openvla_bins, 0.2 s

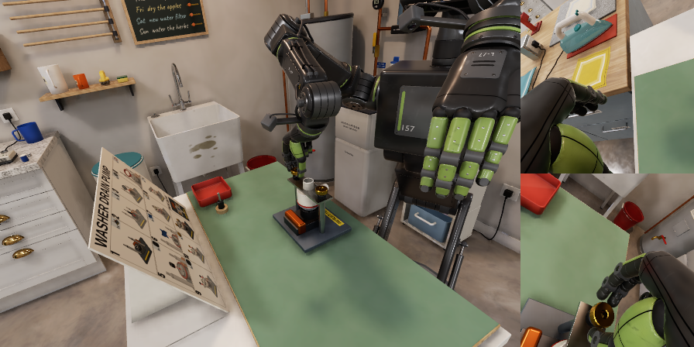R 93 -10 688, 13 87 48, -31 -42 85, 31, tips 15 24 124, 24 70 125, 6 69 125, -10 40 66, -21 39 60. L 243 -14 356, 12 86 49, 64 -45 62, 96, tips 15 12 123, 21 -106 124, 4 -106 125, -13 -107 122, -28 -104 102. Base. Camera 496, -12 -86 -49

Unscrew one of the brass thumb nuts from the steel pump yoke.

128 128 128 128 125 126 60 128 132 128 128 124 128 128 124 128 128 128 128 128 128 128 128 128 128 128 128 128 255 128 128 128 128 128 128 128 128 128 128 128 128 128 128 128 128 128 128
